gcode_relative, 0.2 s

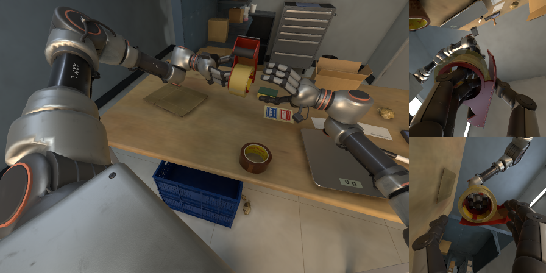R 616 226 218, -23 97 0, -41 -10 91, 114, tips 0 -67 145, 23 65 147, 0 65 147, -23 65 147. L 617 336 230, 21 -98 -2, 89 18 42, 16, tips 0 35 144, 23 -10 147, 0 1 144, -23 -10 147. Base. Camera 111 53 495, 53 46 -71, 65 -76 0

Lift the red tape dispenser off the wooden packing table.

T1 G91 G1 X0.0 Y2.3 Z-0.2 A0.0 B0.0 C0.0 S113.7
T2 G91 G1 X-0.1 Y-0.2 Z0.9 A-0.6 B0.0 C-0.5 S1.3
